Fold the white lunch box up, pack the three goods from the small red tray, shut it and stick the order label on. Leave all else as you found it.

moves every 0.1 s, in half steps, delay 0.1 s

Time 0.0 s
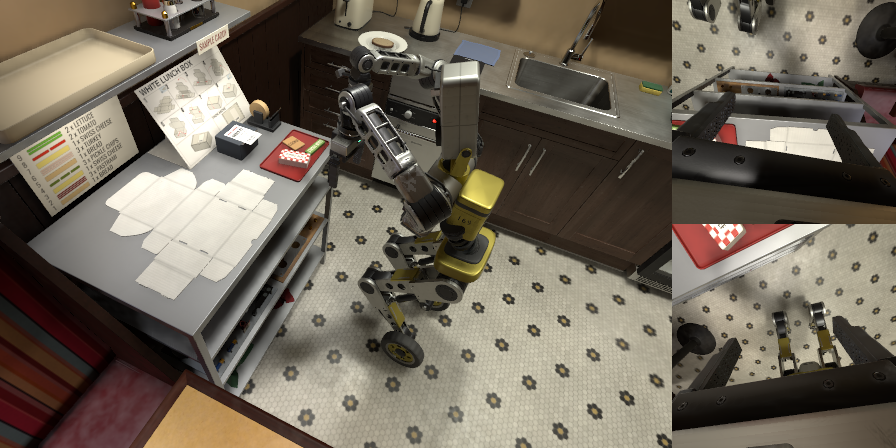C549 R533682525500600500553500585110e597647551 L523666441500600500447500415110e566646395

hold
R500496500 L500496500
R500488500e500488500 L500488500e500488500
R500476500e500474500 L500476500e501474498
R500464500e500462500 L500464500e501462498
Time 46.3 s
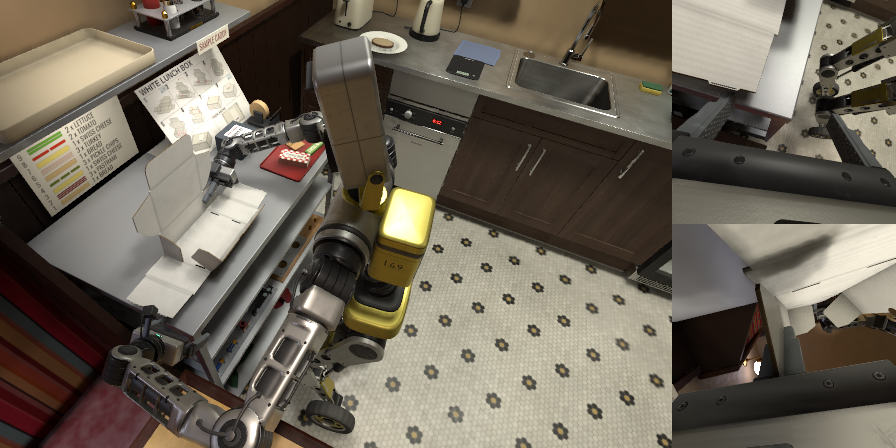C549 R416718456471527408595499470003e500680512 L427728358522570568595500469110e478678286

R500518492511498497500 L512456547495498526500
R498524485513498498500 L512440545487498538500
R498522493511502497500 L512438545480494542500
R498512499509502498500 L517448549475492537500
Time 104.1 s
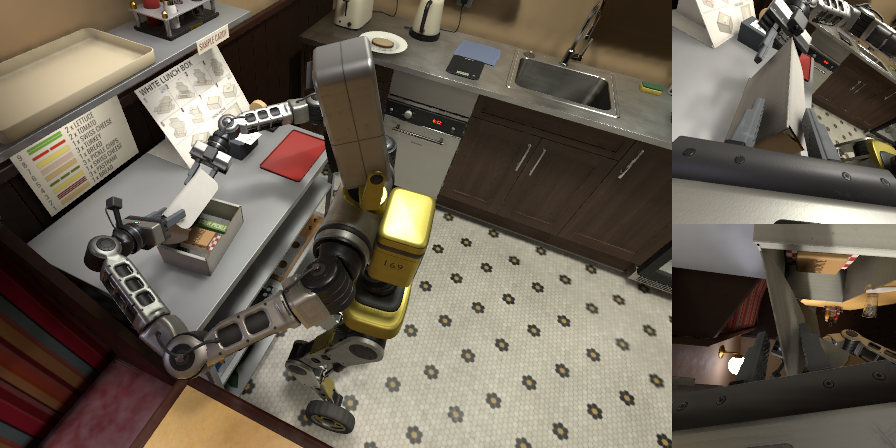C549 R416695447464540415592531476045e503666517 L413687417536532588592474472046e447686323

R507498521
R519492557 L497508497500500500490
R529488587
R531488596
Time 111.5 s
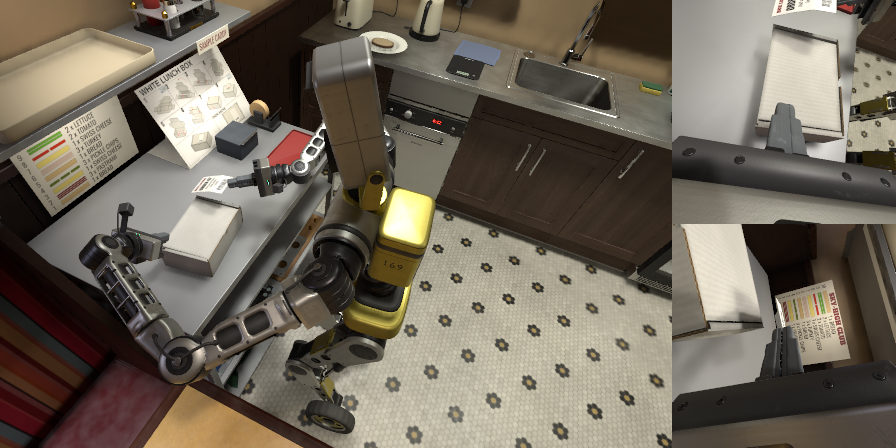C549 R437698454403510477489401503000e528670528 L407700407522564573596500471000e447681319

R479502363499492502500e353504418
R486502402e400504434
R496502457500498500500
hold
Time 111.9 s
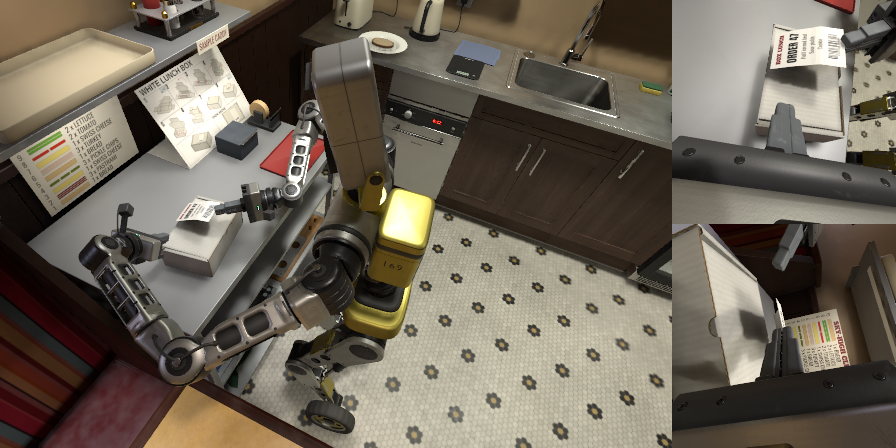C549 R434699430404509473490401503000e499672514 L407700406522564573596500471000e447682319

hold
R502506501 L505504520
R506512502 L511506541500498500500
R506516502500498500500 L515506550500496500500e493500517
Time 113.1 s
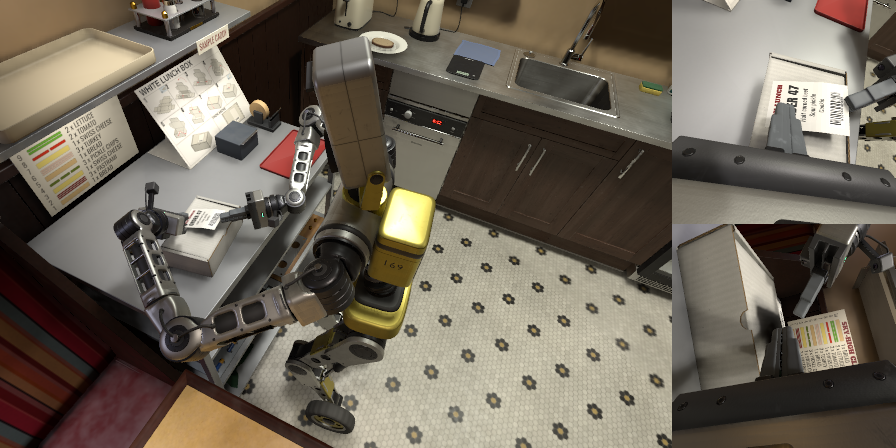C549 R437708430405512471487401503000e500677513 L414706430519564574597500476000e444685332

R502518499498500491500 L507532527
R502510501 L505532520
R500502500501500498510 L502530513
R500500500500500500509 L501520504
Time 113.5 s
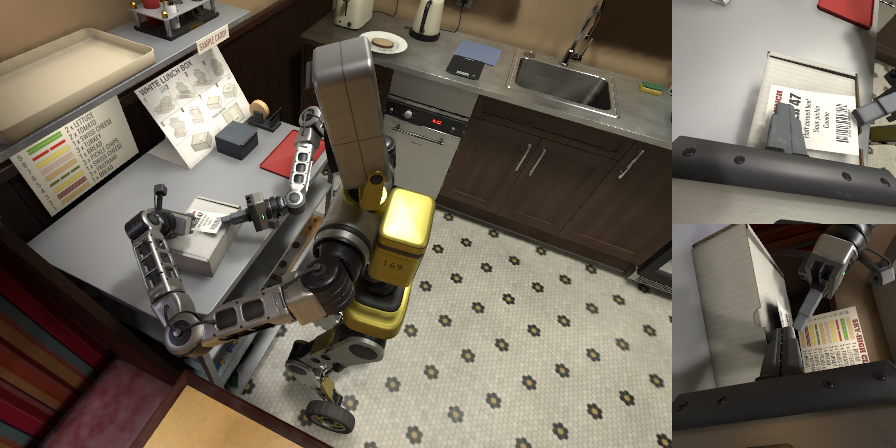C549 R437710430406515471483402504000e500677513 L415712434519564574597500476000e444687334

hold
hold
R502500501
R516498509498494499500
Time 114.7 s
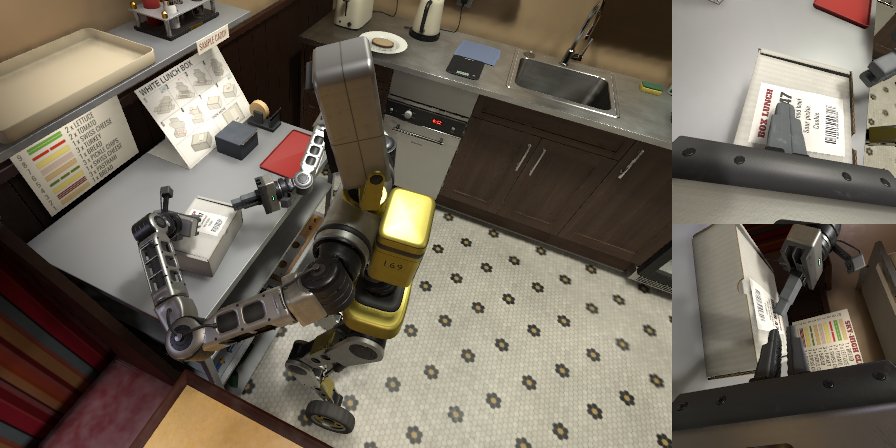C549 R443703444408513462484401504008e520667526 L421712434518564575597500476000e446689331

R489478553500504500500 L518512495
R492486556500506500500 L505514497
R494490557500506500500 L503514497
R496490559502504501500 L507510496
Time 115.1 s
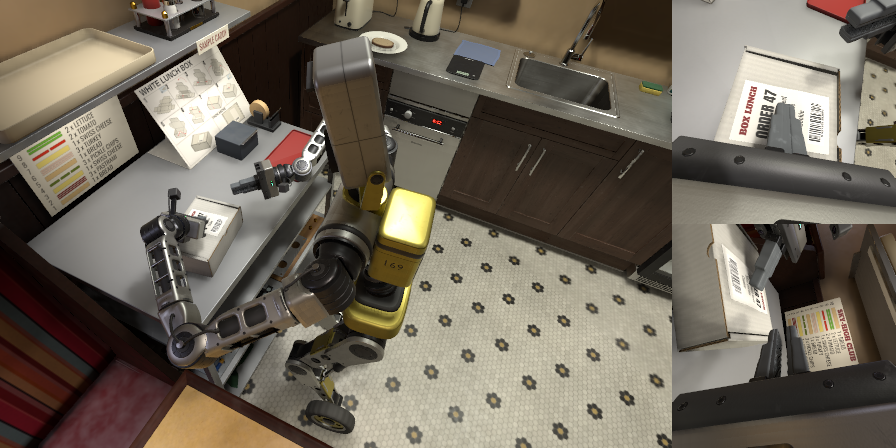C549 R441699456407513465485401504008e531664529 L423712433518563575597501476000e447689329

R497490560502504501500 L516508494
R497490560500506500500 L539506488e507496475
R497490555500506500500 L554506484e512496464
R499494533 L543510487
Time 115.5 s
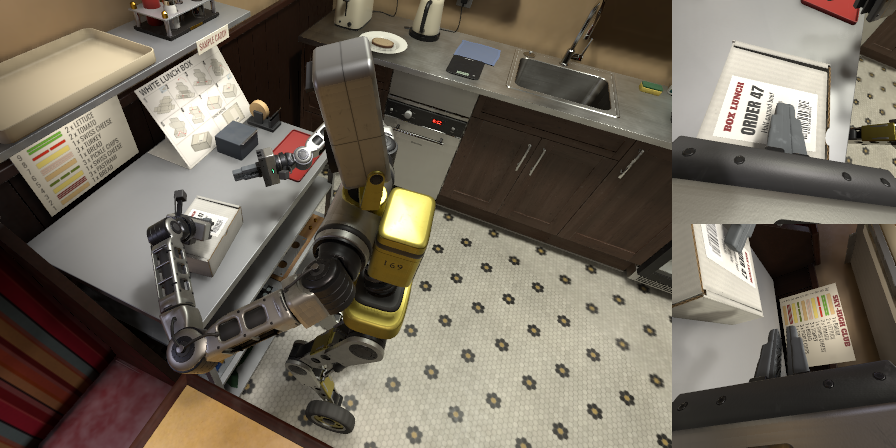C549 R441697469406513469485401504008e542662531 L430712431518564575597500476000e448689325

R499500512 L521512493
R498502501 L507512498
hold
hold
hold
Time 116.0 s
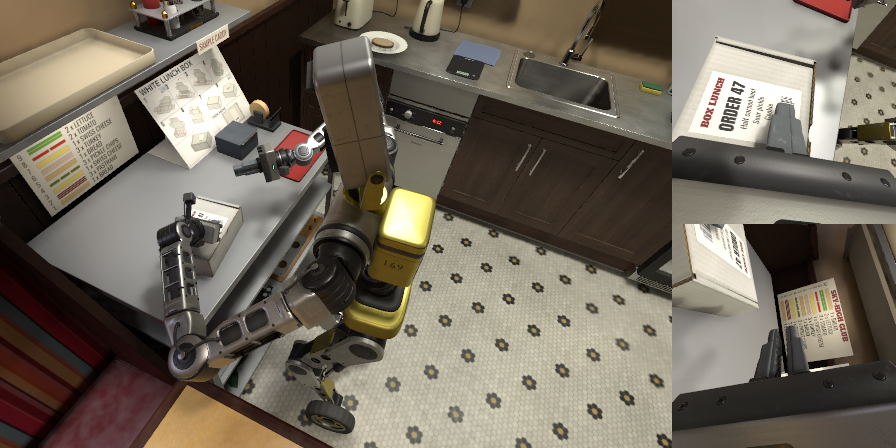C549 R441697470406513469485401504008e543662531 L433712431518563575597500476000e449689323

R500500500500500500540 L500480494
R500500500500500500540 L496450484498500499540
R500500500500500500540 L485436456499500502540
R500500500500500500540 L478450423500500500540
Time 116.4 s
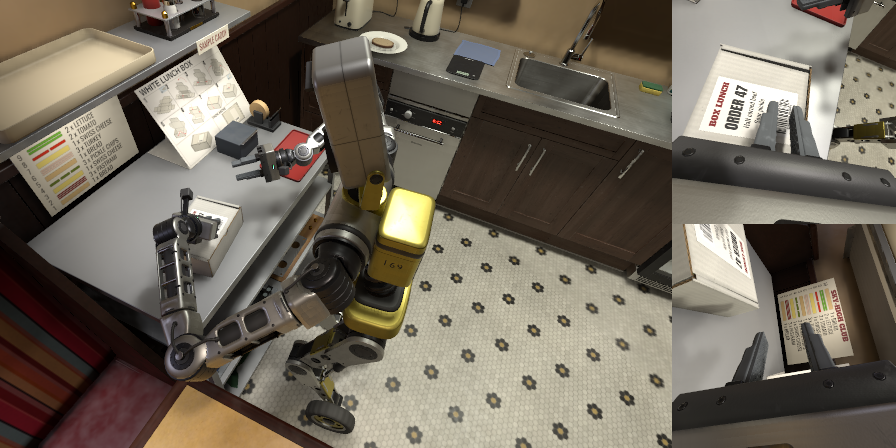C549 R441697470406513469485401504050e543662531 L432706428519564575597500476031e448687322

R498500499500500500540 L472460402500500500540
R500500500500500500520 L469466398500500500540
L468468395500502500519
L466468393
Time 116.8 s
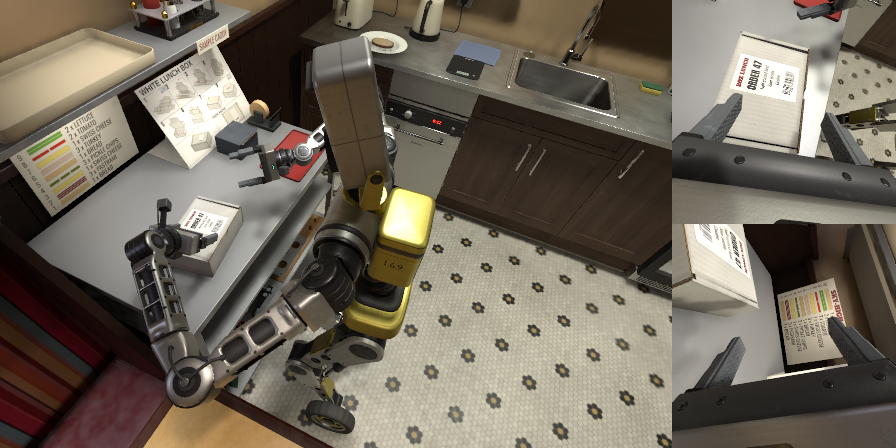C549 R440696470406513469485401504100e543662531 L426697407518564575597501476100e453681310

L468468393
L470468402
L480480438
hold
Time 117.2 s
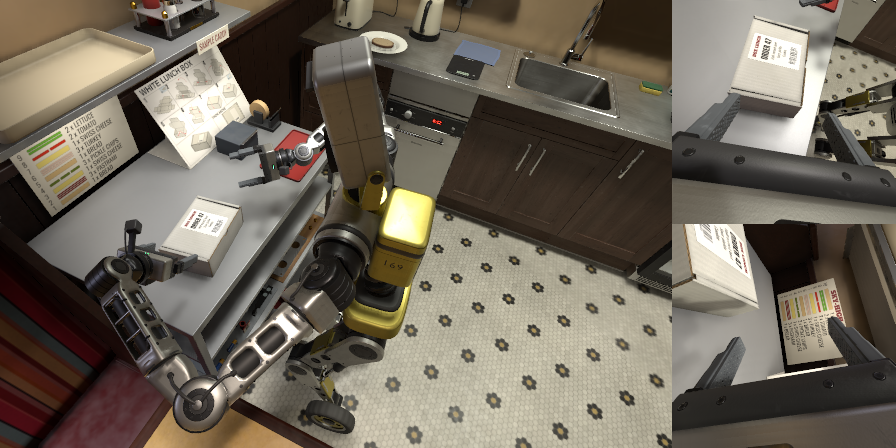C549 R441696470406513469485401504100e543662531 L419690386518564575597501476100e460676299

hold
hold
L500500500
hold
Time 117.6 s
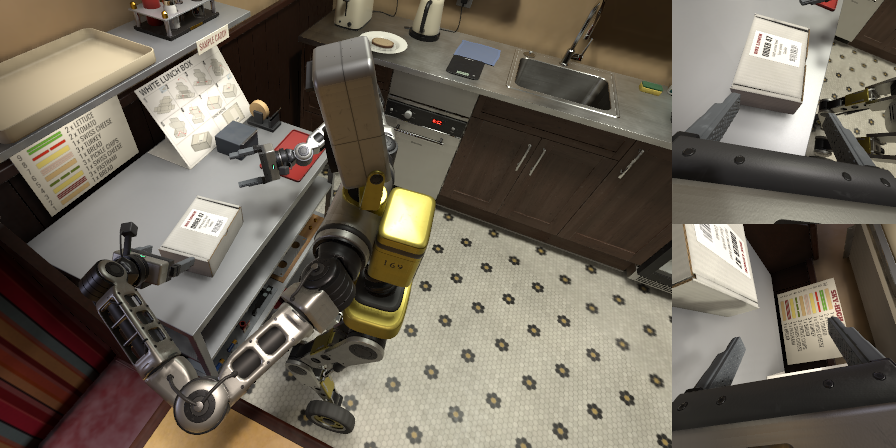C549 R441697470406513469485401504100e543662531 L419690385519564574597500475100e461676298

hold
hold
hold
hold
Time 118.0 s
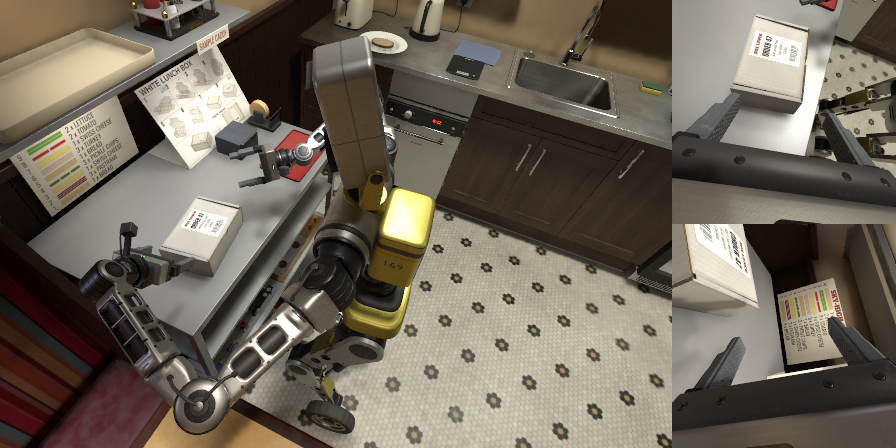C549 R441697470406513469485401504100e543662531 L419690385519564574597500475100e461676298

hold
hold
hold
hold
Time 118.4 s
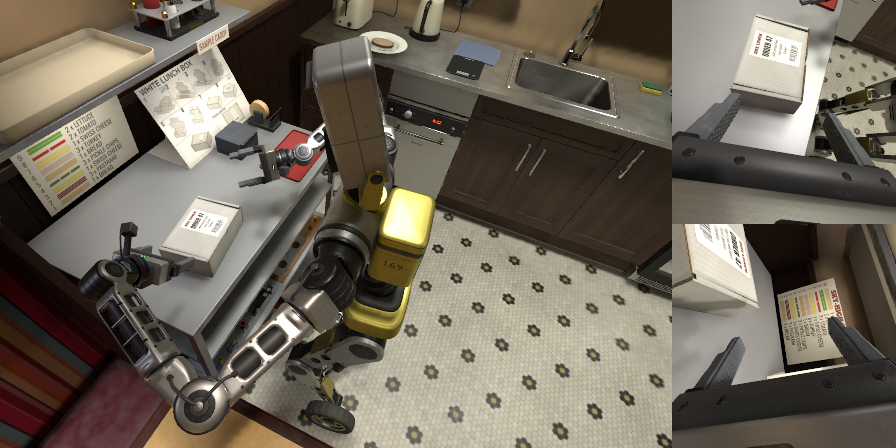C549 R441697470406513469485401504100e543662531 L419690385519564574597500475100e461676298

done
